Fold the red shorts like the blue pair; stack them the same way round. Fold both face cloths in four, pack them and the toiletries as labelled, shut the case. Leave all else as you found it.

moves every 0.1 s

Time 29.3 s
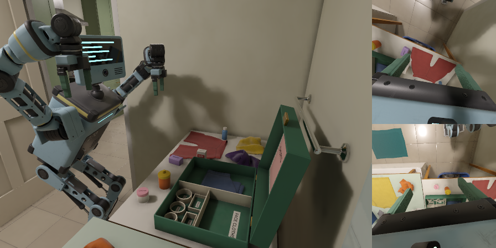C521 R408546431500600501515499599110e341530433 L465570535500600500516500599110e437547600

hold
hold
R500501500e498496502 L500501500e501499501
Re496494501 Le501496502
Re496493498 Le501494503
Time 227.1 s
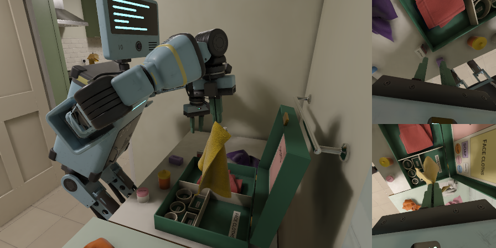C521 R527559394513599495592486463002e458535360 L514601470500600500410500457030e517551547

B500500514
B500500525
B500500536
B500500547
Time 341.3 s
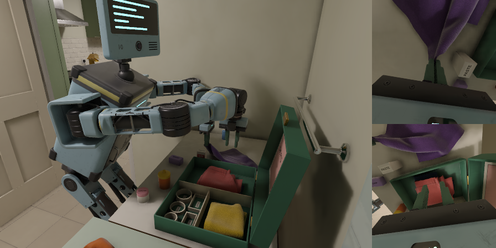C521 R553611457499600500592501461028e495561406 L530634503500600500459500409003e513569577

R511516526500501499500
R511518524500502499500
R511519522
R510520520500502500500
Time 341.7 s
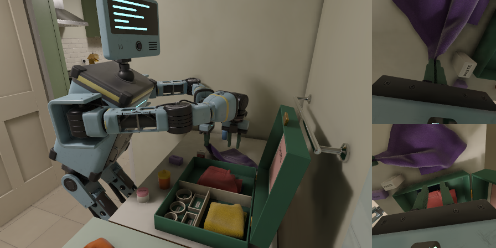C521 R558619468500600500591500459028e497565420 L530634503500600500459500409003e513569577

R509520517
R505512509500501499500
hold
hold
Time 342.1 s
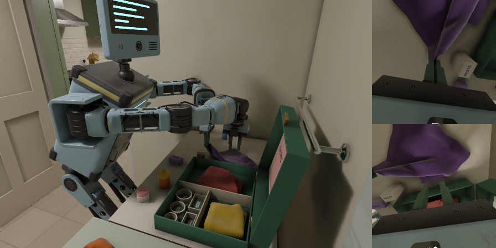C521 R560624472500600500590500457028e497568427 L530634503500600500459500409003e513569577

R500500500
hold
hold
R500500501
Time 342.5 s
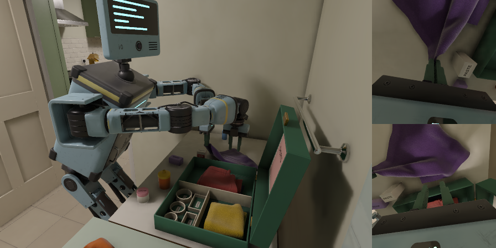C521 R560624472500600500590500457028e497568427 L530634503500600500459500409003e513569577

hold
hold
hold
R497504499500499500500 L499500500500494500500
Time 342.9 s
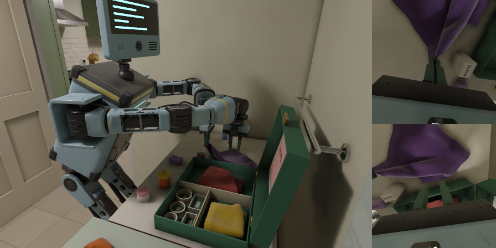C521 R560625473500600500591500458028e497568428 L530634503500600500460500408003e513569577

R494507499 L499500501500487500500
R492509499500499500500 L499499501500484500500
R492509499500498500500 L498499501499484500500
R491510500 L498499501499484500500e499497502
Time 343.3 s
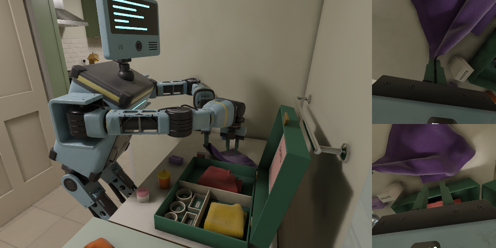C521 R557629472500600500592500460028e497570423 L529634503500600500483500401003e513569578

R491511501500499501500 L498499502500484500500
R491511502500498501500 L499499502500484500500
R491512502500497500500 L499499502500484500500
R490513502 L499499501500484500500
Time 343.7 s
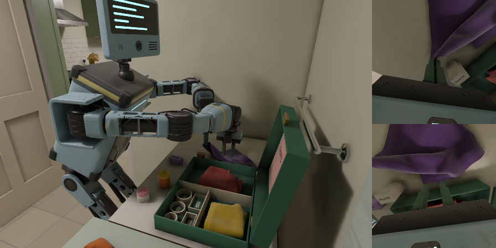C521 R553634473500600500593500463028e497572420 L529634504500600500508500400003e512569579

R489513502500498500500 L498499501500484500500
R489513503500498500500 L498499502500484500500
R490513503500498500500 L499499502500485500500
R493509502 L499500501500491500500
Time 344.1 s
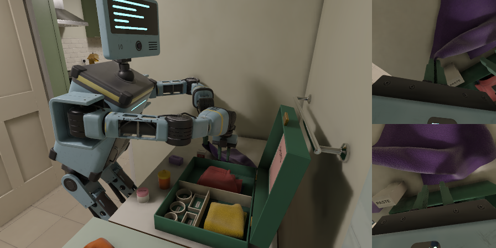C521 R548639474500600500594500465028e496575417 L528633505500600500530500405003e512569580

hold
hold
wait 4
R501499500
hold
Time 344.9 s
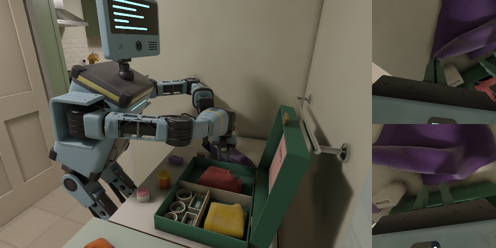C521 R548639474500600500594500465028e496576416 L528633505500600500531500405003e512569580

R500500500
hold
R498501500
R492506503500502500500
R486511505500504500500
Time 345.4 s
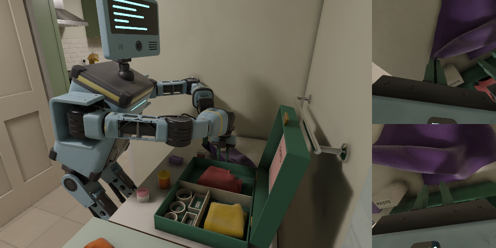C521 R546640475500600500593500464028e496576416 L528633505500600500531500405003e512569580

R486513505500504500500
R490513504500504500500
R495513502
R498512501
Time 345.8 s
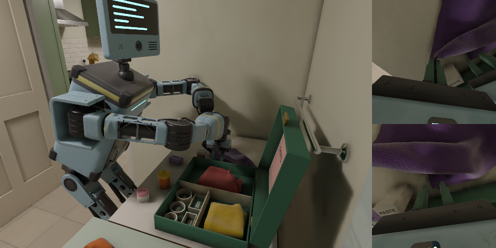C521 R542646476500600500591499459028e496579414 L528633505500600500531500405003e512569580

R500512500
R500511500
R500507500
hold
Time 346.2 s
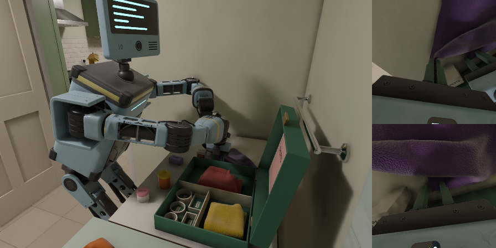C521 R542650476501600500591499459028e496581415 L528633505500600500531500405003e512569580

hold
R500503500500500501491
hold
hold
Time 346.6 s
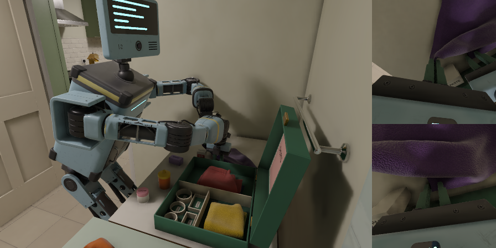C521 R542650476500600500591500459020e496581415 L528633505500600500531500405003e512569580

R499503500500500500497
hold
hold
R499503500500500501491
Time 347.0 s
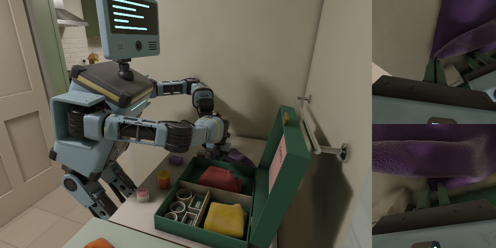C521 R542650476501600500591499459012e496581415 L528633505500600500531500405003e512569580

hold
R500503500500500501495
R500503500500500501495
hold
hold
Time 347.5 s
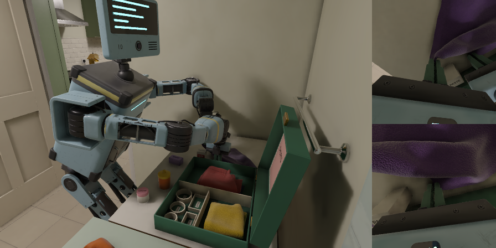C521 R542650476500600499591500459005e496581416 L528633505500600500531500405003e512569580

R506489498501496500500 L501493499500504500500
R512474497501491500490 L501486499500508500500
R514467496500490500500 L501483498500509500500
R513466497500489500500 L500482498500509500500e500487499
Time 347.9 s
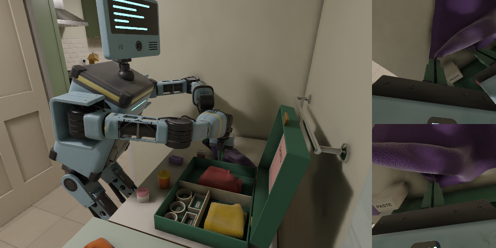C521 R546641475500600500595500469002e496576416 L528628504500600500522500402003e512567580

R513465495500487500500 L501479498500511500500
R513465494500486499500 L501478498500513500500
R513465494500485499500 L501476498500513500500
R513465493500485500500 L502474498501513500500
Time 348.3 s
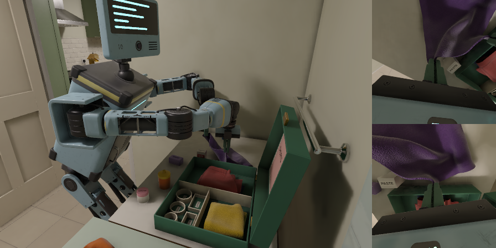C521 R552625473500600500599500489002e497568417 L529619503500600500503500400003e512561579

R512465491500485500500 L502472497501514500500
R512465490500485500500 L502472497500514501500
R511466490500485500500 L502471497500514500500
R509467491499485499500 L502471497500514500500
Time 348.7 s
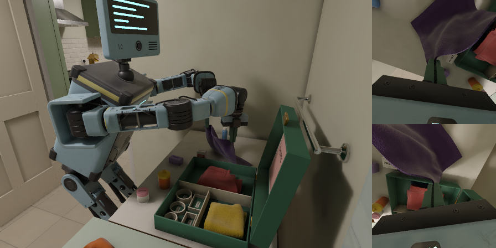C521 R557610469499600500599500511002e496561420 L530606502500600500482500402003e512556577

R507467491499484499500 L502471496500513500500
R505467490500485500500 L502472496500513500500
R503469489500489500500 L502473496500514500500
R500470488500493500500 L502474495500514500500
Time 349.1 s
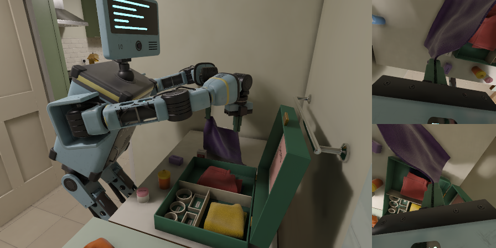C521 R559596465500600500595500532002e495553422 L530594500500600500462500407003e512551574

R499470486500495500500 L503474494500514500500
R498471483500495500500 L502474493500514500500e500486489
R496472480500495500500 L502475492501514500500e499484489
R494472479500495500500 L501475492501514500500e498482488
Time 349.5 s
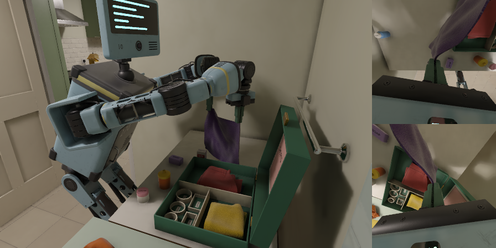C521 R558583457500600500592500539002e494547418 L532582497500600500443500418003e512545570

R493473477500495500500 L500476490500514500500e496479489
R493476478500495500500 L500478490500513500500e495478488
R495485487500497500500 L500486493500509500500e497487492
R498496496 Le499496498
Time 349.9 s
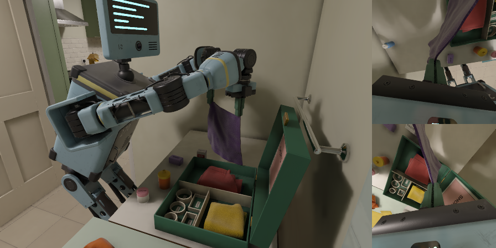C521 R555573449500600500589500545002e492542411 L532573493500600500429500429003e511537565

L501500501
hold
L500500500
hold
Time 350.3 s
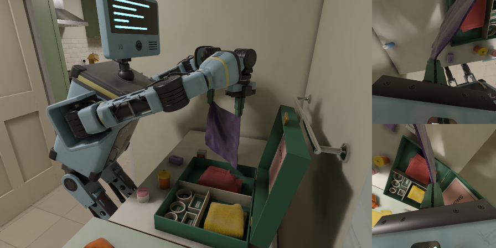C521 R555573449500600500589500545002e492542411 L532573494500600500429500430003e510537565

hold
hold
hold
hold
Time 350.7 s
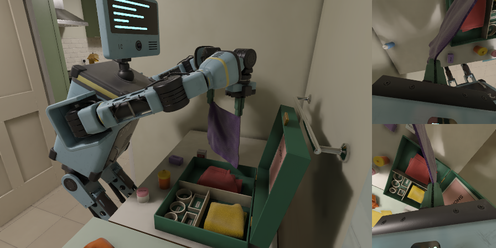C521 R555573449500600500589500545002e492542411 L532573493500600500429500430003e510537565

hold
hold
hold
hold
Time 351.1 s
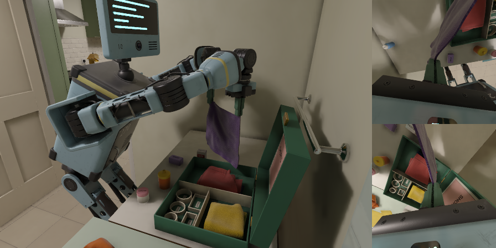C521 R555573449500600500589500545002e492542411 L532573493500600500429500430003e510537565

hold
hold
hold
hold
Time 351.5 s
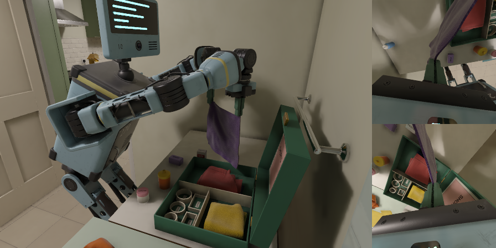C521 R555573449500600500589500545002e492542411 L532573493500600500429500430003e510537565

hold
hold
hold
hold
hold
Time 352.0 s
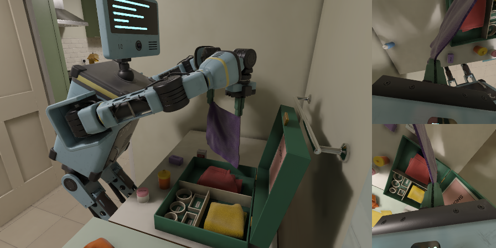C521 R555573449500600500589500545002e492542411 L532573493500600500429500430003e510537565

hold
hold
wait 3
R495488486 L497488488500507500500
R489476471e489481476 L494476475500514500500e497482475
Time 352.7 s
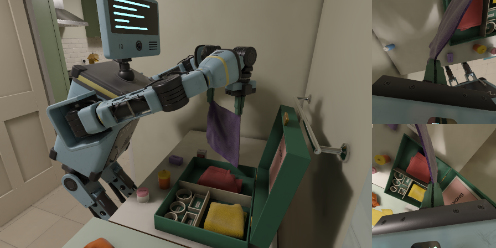C521 R554570445500600500589500545002e491541409 L531570490500600500424500435003e511536563

R485475462500501500500e484476469 L490475465500517500500e494477468
R484482462e483482468 L487482463500517500500e496484466
R485491465e485491466 L488491466500512500500e498492468
R485497467500501500500 L488497468500506500500
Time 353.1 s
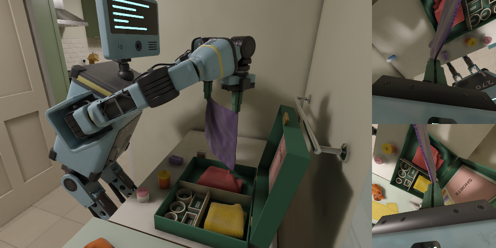C521 R548563429500600500590500544002e484533395 L526563475500600500412500452003e509529549

R484500468 L485500469500504500500
R482500469e483498469 L482500470499504500500
R481500471500501501500e478494471 L481500471499504500500
R481500474 L482500474500503500500
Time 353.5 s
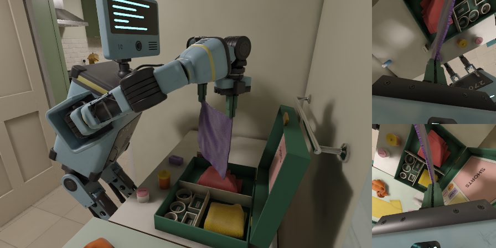C521 R540563415500600500591500542002e476532381 L518563462500600500410500457003e508528537

R488500484 L488500484500502500500
L496500494
R501500501
hold
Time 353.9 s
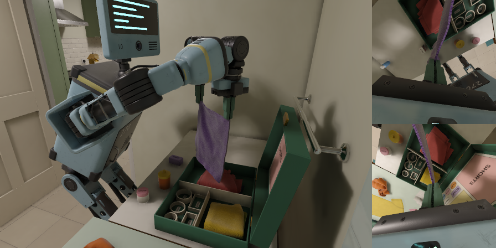C521 R538563413500600500591500542002e474532376 L517563459500600500409500458003e507527533

hold
hold
R500500499
hold
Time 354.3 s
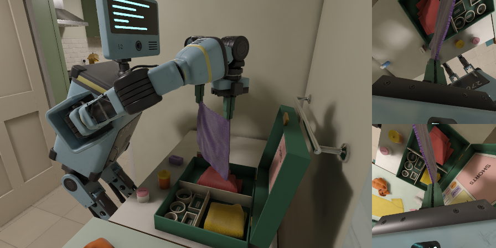C521 R538563412500600500591500542002e474532377 L517563459500600500409500458003e507527533

hold
R499500500
hold
hold
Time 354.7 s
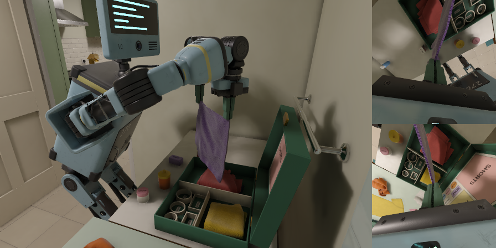C521 R538563412500600500591500542002e474533376 L517563459500600500409500458003e507527533

hold
B500500502
B500500509
B500500519
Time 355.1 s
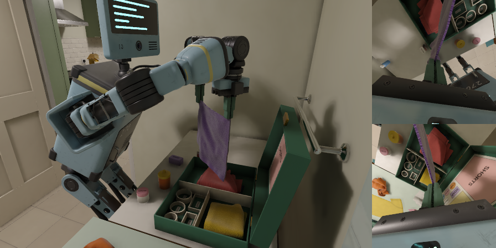C521 R539563415500600500590500544002e475532377 L517563461500600500410500456003e507527534

B500500530
B500500541
B500500551
B500500560
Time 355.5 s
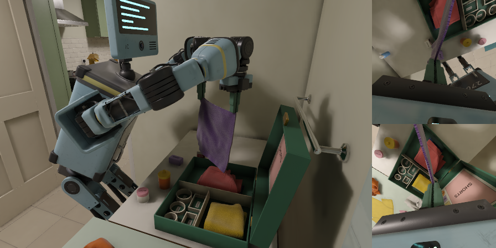C521 R548563433500600500583500555002e487532386 L520563476500600500417500445003e500527546

B499500566
B499500571
B500500575
B500500577
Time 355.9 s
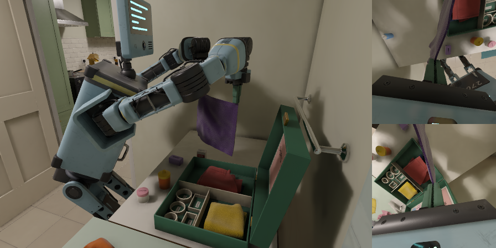C521 R556563465500600500569501572002e507532405 L519563501500600500431500428003e485527564

R501500500 B500500577
B500500576
L499500500 B500500572
B499500567
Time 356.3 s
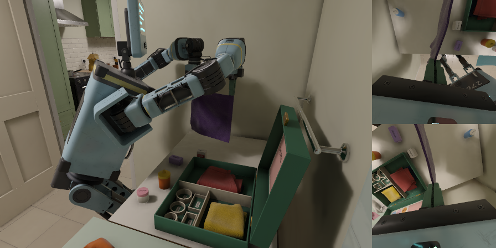C521 R557563499500600499551501586002e523532430 L513563526500600500449500414003e465527580

B499500561
B500500553
B500500544
R501500500501500500500 B500501534
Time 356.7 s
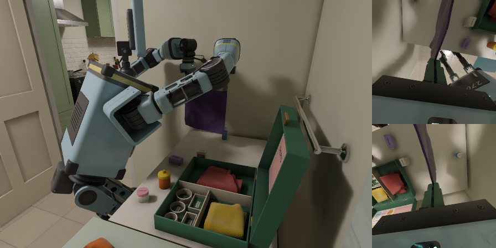C521 R553563522500600499537501593002e530532450 L505563541500600500463500407003e449527588

B500500523
B500500511
hold
hold
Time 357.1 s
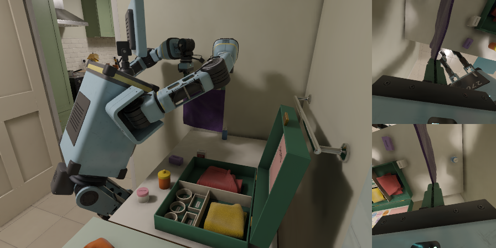C521 R552563526500600500534500594002e532533455 L503563544500600500466500406003e444527590

hold
hold
hold
hold
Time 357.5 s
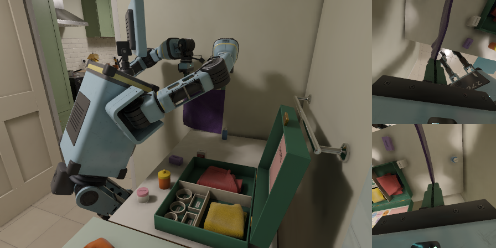C521 R552563526500600500534500594002e532533455 L503563544500600500466500406003e444527590

hold
hold
hold
hold
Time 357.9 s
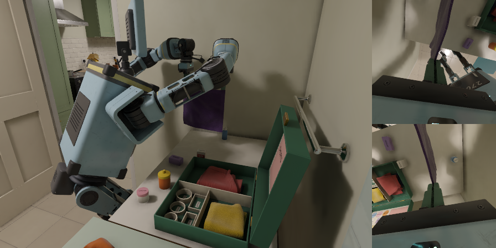C521 R552563526500600500534500594002e532533455 L503563544500600500466500406003e444527590

hold
hold
hold
hold
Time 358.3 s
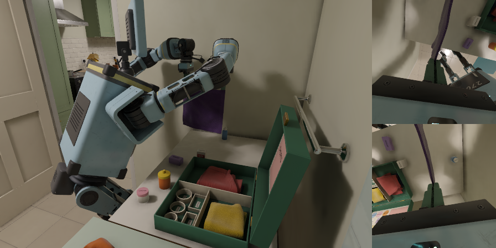C521 R552563526500600500534500594002e532533455 L503563544500600500466500406003e444527590

hold
hold
hold
hold
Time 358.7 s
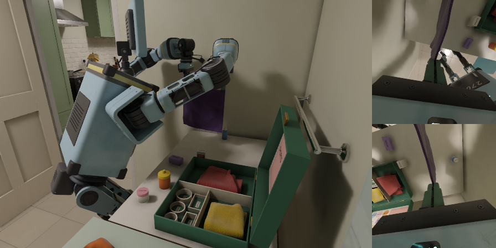C521 R552563526500600500534500594002e532533455 L503563544500600500466500406003e444527590

hold
hold
hold
hold
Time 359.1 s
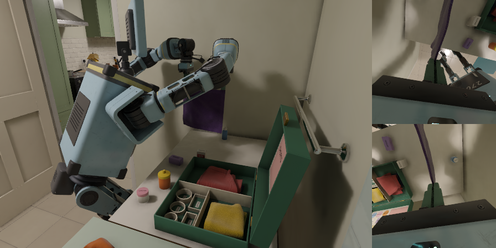C521 R552563526500600500534500594002e532533455 L503563544500600500466500406003e444527590

hold
hold
hold
hold
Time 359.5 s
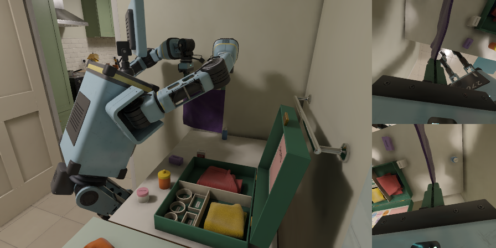C521 R552563526500600500534500594002e532533455 L503563544500600500466500406003e444527590

hold
hold
hold
R503503503 L503505503
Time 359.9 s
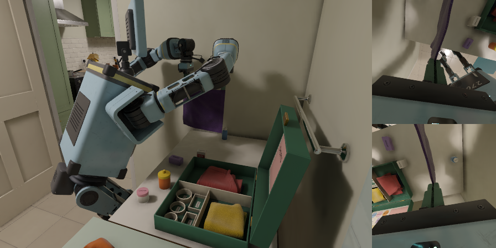C521 R552563527500600500534500594002e532533455 L504563544500600500466500406003e444527590

R506507507 L505510507
R508510508 L507512509
R508509508 L507512509
R508508508 L506511509
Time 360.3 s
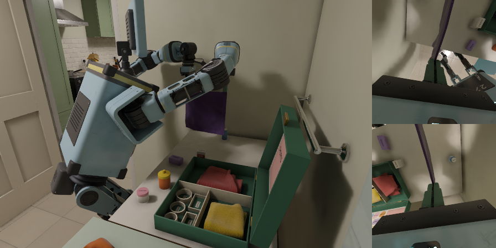C521 R555567530500600500534500594002e532534458 L506569548500600500466500406003e445530591

R507508508 L506511508
R507508508 L506512508
R508508507 L507512509
R508509507 L507511509
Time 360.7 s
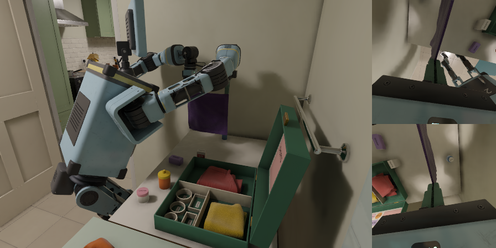C521 R558571533500600500534500594002e532536463 L509574552500600500466500406003e446533593

R508509508 L506511508
R508508508 L506512508
R507508508500500499500 L506512508
R507509508 L506511508
